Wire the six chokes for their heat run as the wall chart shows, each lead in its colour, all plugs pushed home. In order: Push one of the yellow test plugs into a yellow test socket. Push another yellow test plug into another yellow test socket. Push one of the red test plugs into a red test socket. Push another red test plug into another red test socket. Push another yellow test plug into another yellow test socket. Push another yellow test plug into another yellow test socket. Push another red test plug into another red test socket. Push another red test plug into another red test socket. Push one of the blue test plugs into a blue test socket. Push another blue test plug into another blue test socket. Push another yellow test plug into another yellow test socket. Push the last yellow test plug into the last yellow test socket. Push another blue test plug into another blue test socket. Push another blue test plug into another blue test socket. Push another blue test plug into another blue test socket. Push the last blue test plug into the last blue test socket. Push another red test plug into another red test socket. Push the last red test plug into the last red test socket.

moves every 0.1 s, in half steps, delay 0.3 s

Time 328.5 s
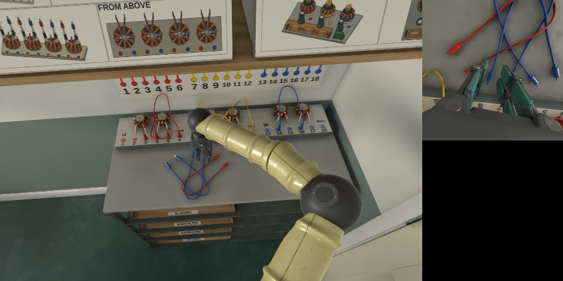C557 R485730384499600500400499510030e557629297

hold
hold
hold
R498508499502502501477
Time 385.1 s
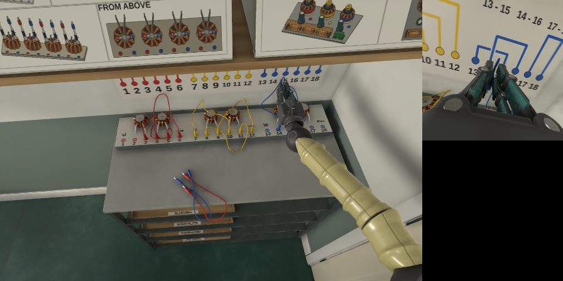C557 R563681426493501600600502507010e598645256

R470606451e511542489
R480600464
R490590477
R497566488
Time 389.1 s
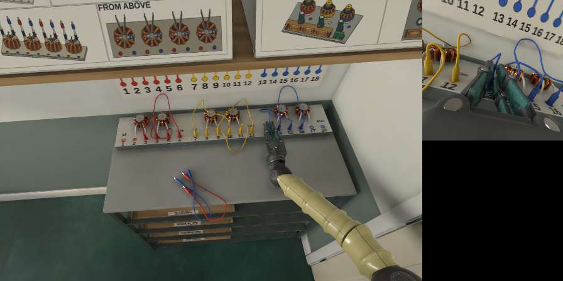C557 R556724413493500600600500507010e600668257

hold
hold
R500500500500500500539
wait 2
R497498500
hold
R497498488498500499500
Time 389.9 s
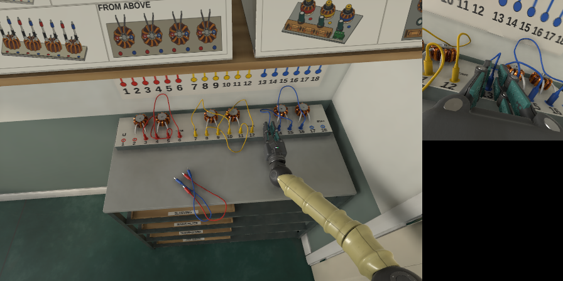C557 R556724413493500600600501507027e600668257

R501496470
R504484440
R506474408
R505466387
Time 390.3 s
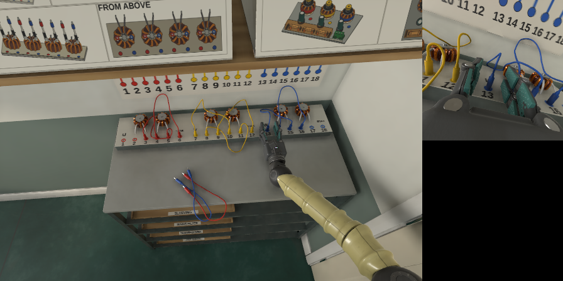C557 R556724413493500600600500507050e601667257

R502462384
R483470405496498489500
R461482431490496471500
R448490459487494459500
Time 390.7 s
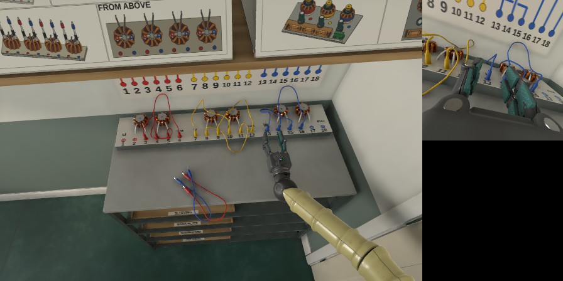C557 R558719394493500600600500507050e608665240

R452496477484490452500
R457500487482486448500
R461500492482484448500
R462500493483482451500
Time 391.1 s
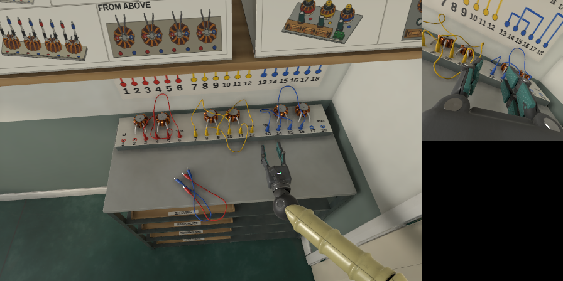C557 R552715379492506600599487509050e611659228

R464500494483480451500
R465498493483478451500
R465500493484476452500
R465500496486474453500
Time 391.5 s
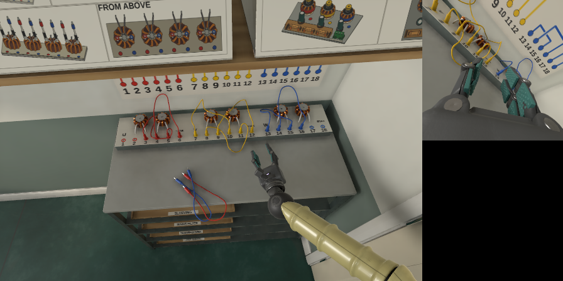C557 R543715376486523596583450524050e608644232

R465500496486472453500
R465500496488470454500
R464500494488470454500
R464500494486468456500
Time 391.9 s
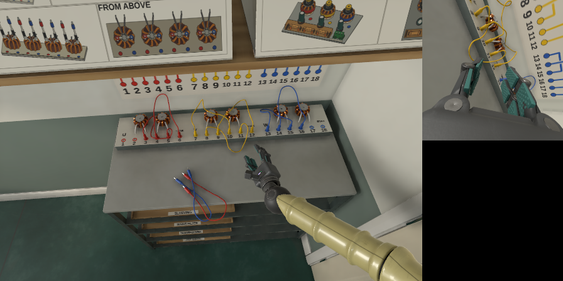C557 R535715374480538590555428542050e599623240

R462500496488466457500
R462502496489466459500
R462502496489466459500
R462502496489464459500
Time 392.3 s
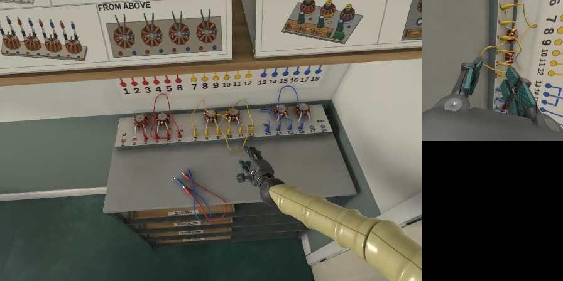C557 R527716373476553581517420557050e583602249

R461500497488462460500
R462502496490462461500
R464502497490462461500
R462502496489460463500
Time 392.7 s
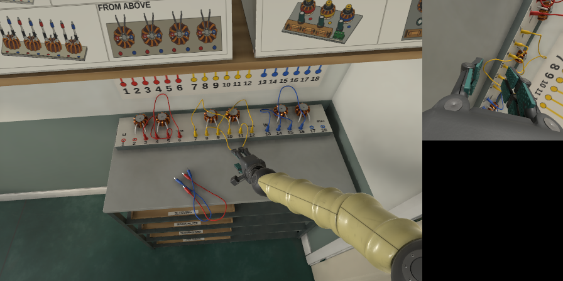C557 R520716372474564572481423561050e566588258

R462502496487460464500
R462502496489460466500
R464502497489458466500
R464502497488456467500e461494520
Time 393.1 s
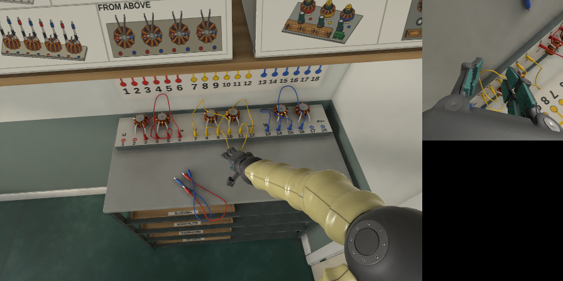C557 R511717371476578558439441553050e549579264

R464502497486456469500e472500519
R464502497487456472500e480504519
R465504496485456473500e485508522
R462504496485454473500e491514524
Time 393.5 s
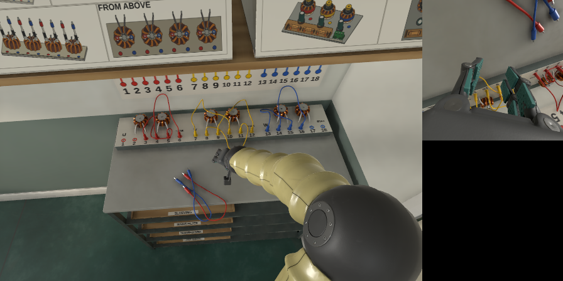C557 R503718370481588544412464533050e538575269

R462504496484452475500e495518526
R465504496482452478500e499522527
R464504497482452481500e500526528
R463504499482452484500e501530531
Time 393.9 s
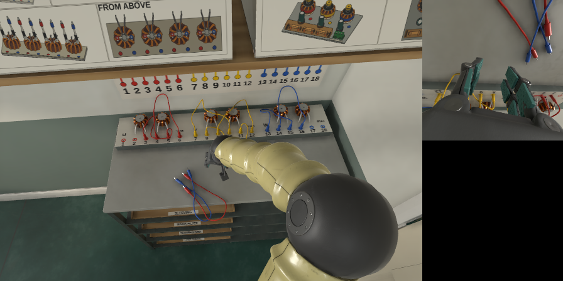C557 R496718369488595530401486503050e534577274

R460506496481450485500e500532533
R452506496481450488500e495534539
R440510496479452491500e485536544
R436516498484464495500e475532541
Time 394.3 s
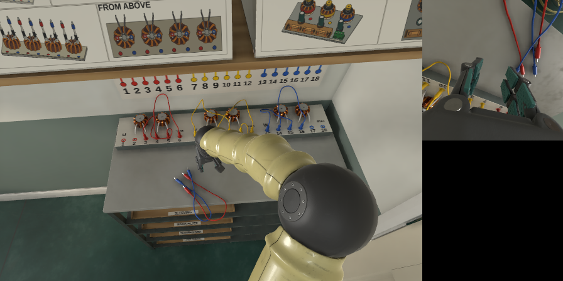C557 R489719368494598517404499472050e533582280

R441524497491480498500e468522534
R460522496e477514523
R483518499
R496512499
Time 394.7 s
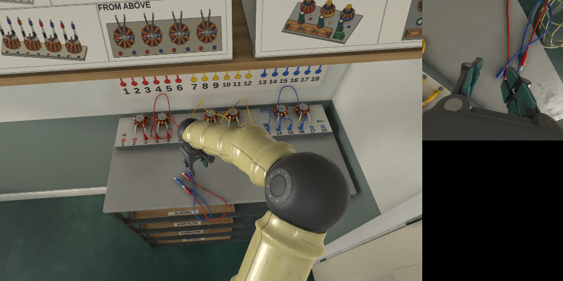C557 R478721367499600501420500440050e530589288

hold
hold
R495500509500508500468
R491504518500516500500
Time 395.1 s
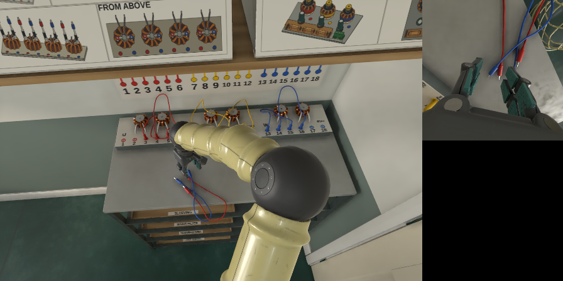C557 R471726367500600499423499436050e526591292

R487508526501530498500
R485512529503540500500
R484518530503538500500
R485528529503528500500
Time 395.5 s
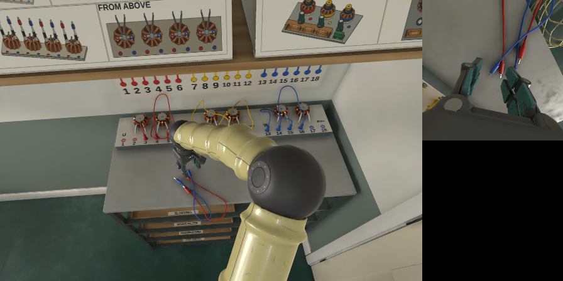C557 R471726369500600499420499440050e524592293

R491536521500514500500
R494536511500504500500e494526521
R499526504
R500516500
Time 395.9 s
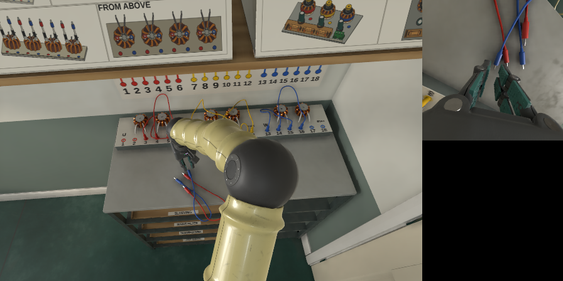C557 R467730375500600500407500463017e515593297

R498506499
hold
R501498493
R506498487
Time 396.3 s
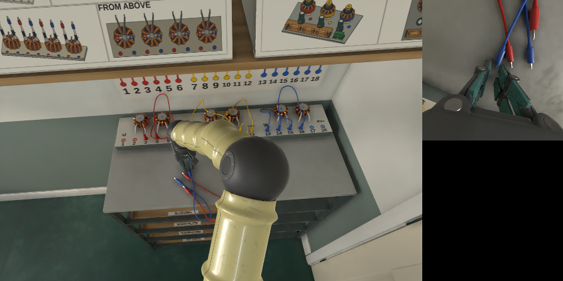C557 R467736377500600500406500465018e514597301

R504500488
R501500496
hold
hold
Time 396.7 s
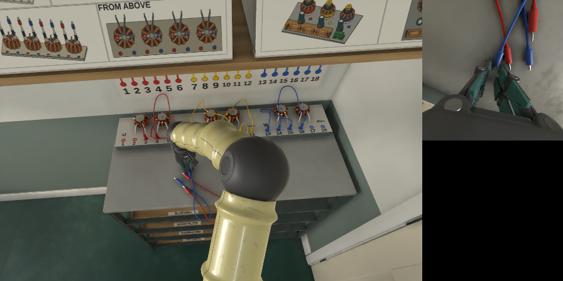C557 R467736375500600500406500465018e514597300

hold
R500500500500500500491
hold
hold
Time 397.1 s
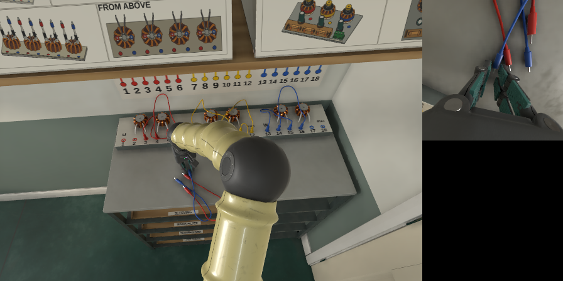C557 R467736375500600500406500465018e515596300

hold
hold
hold
hold
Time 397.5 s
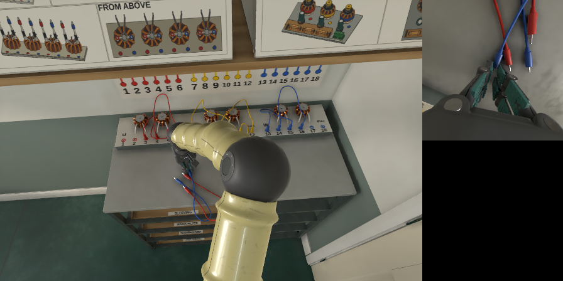C557 R467736375500600500406500465011e515596300

R499500504
R497500513
R496500525
R496500535
R495498539
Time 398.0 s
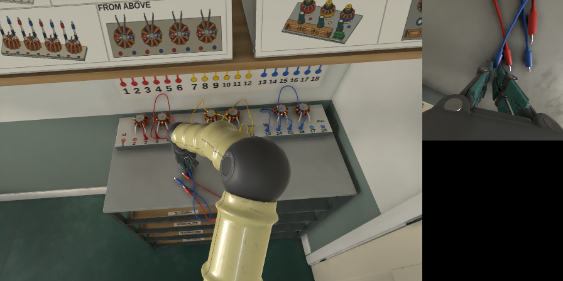C557 R467736375500600500406500465011e515597300

R493500541
R493500538
R494498533
R497500523
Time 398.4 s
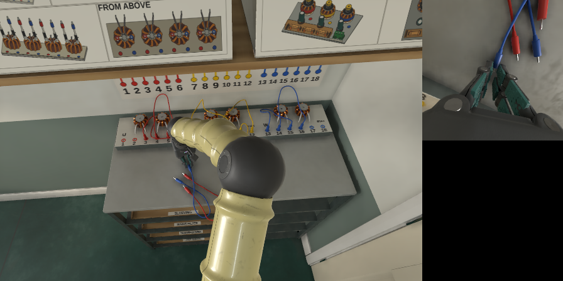C557 R466736382500600500406500465011e513600303

R499500514
hold
hold
hold
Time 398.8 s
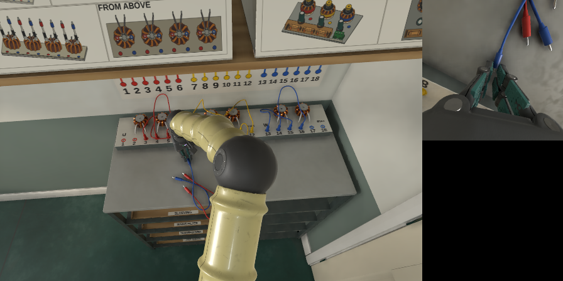C557 R465736389500600500406500465011e511604306

R500500500500500500513
hold
hold
hold
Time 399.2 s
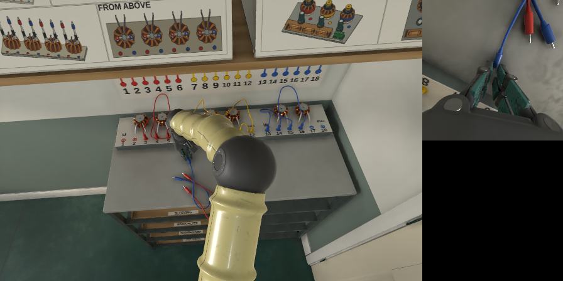C557 R465736389500600500406500465011e511604306

hold
hold
R501498496
R504498488e512496494
R507498478
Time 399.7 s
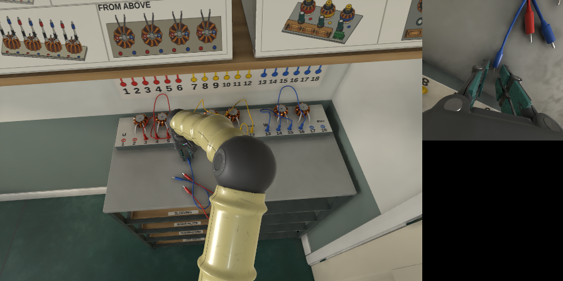C557 R465736390500600500406500465024e511605306

R511500470
R513500464
R514500463
R512498469
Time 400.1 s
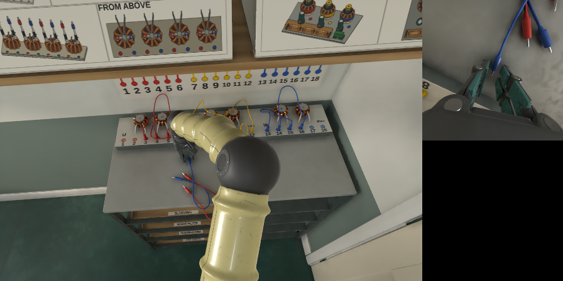C557 R466736388500600500406500465024e513603305

R509498476
R505502484
R502506494
R501508498
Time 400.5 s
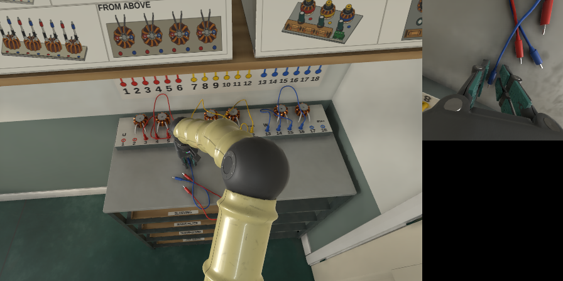C557 R469736380500600500406500465024e515599301

hold
hold
hold
R498502499e516510502
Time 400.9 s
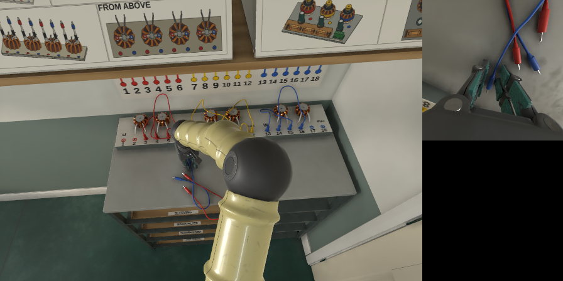C557 R470737378500600500406500465024e516598301

Re543526503
Re560538504
R498504499e563546504
Re563552504
Re563556504
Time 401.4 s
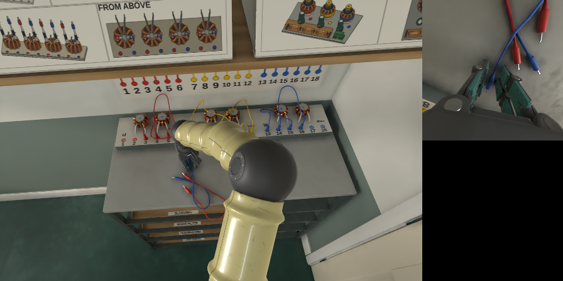C557 R470737378500600500406500465024e520601301

Re560558504
R498504499e555562505
Re556570503
R497504500e552572502
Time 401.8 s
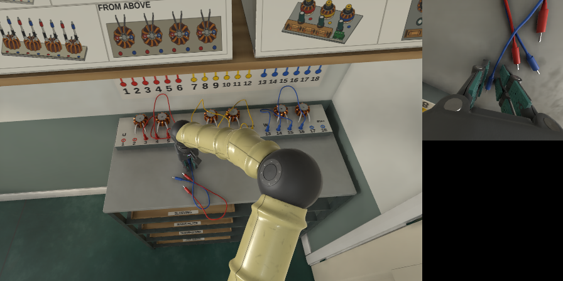C557 R470737378500600500406500465024e534611302

Re547572502
R497504500500498500500e544574502
Re540576501
R498504499e534578502
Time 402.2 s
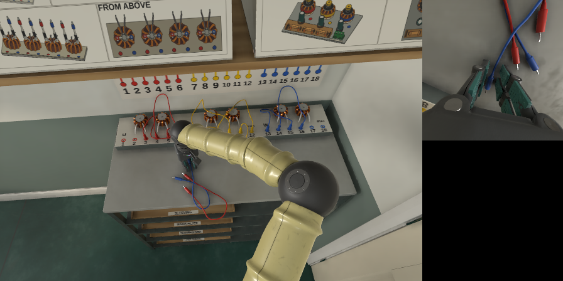C557 R470737378500600500406500465024e546625302

Re530580501
R497504500e524578501
Re514552501
hold
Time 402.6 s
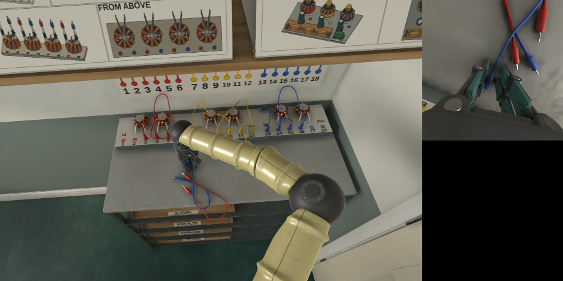C557 R470737378500600500406500465024e555640302

hold
hold
R497504500500500500483
hold
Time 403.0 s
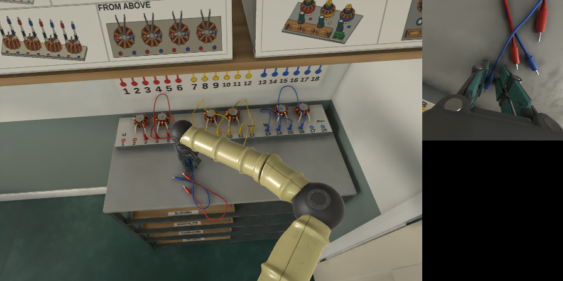C557 R470737378500600500406500465024e559651302

hold
hold
R500496500
R500484500498500499496
